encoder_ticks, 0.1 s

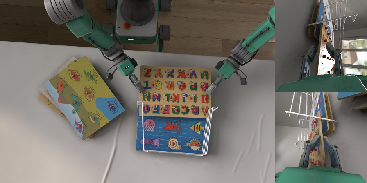R joints 108 -10 24 105 -16 64 -109, 553 37 803, 75 59 -29, -23 -18 -96, 7. L joints 114 37 3 109 -69 57 -96, 549 320 802, 75 -59 -30, 24 -18 95, 31. Torso joints 251. Base. Camera 846 31 2137, -21 0 -98, -4 100 0
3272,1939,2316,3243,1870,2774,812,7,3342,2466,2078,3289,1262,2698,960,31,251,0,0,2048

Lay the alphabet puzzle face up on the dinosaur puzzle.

3273,1939,2316,3244,1872,2771,811,0,3340,2462,2082,3285,1268,2696,961,31,251,0,0,2048
